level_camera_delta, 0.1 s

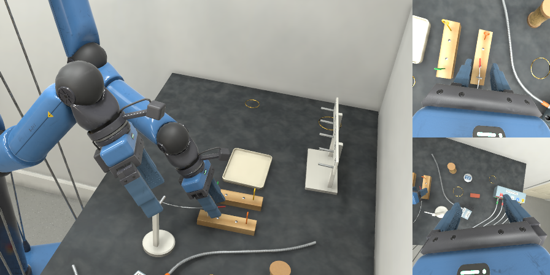R -61 632 649, 52 82 -22, 4 -29 -96, 94. L 71 942 932, 50 86 -11, -21 0 -98, 44. Base. Camera 1006, 3 61 79, 100 -5 0

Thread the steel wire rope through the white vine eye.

R499500500 L499500500497500487490 B500500500
